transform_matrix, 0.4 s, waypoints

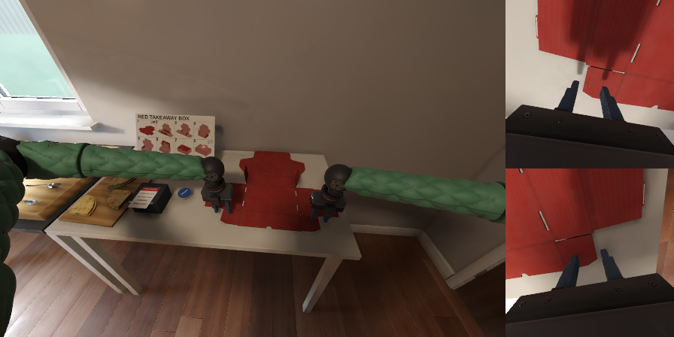R 618 -210 40, 0 8 -100, -2 -100 -8, 40. L 625 173 40, 0 -8 -100, -2 -100 8, 40. Base. Head 5 38. Camera 148 7 641, 78 7 -62, 9 -100 0
right matrix: 1.000 -0.021 -0.003 0.618 -0.021 -0.997 0.078 -0.210 -0.004 -0.078 -0.997 0.040; gripper: 0.040
left matrix: 1.000 -0.015 0.001 0.625 -0.015 -0.997 -0.078 0.173 0.003 0.078 -0.997 0.040; gripper: 0.040
base: 0.000 0.000 0.000
head: 0.088 0.662

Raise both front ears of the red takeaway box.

right matrix: 1.000 -0.021 -0.003 0.619 -0.021 -0.997 0.078 -0.210 -0.005 -0.078 -0.997 0.039
left matrix: 1.000 -0.015 0.001 0.626 -0.015 -0.997 -0.078 0.173 0.002 0.078 -0.997 0.039
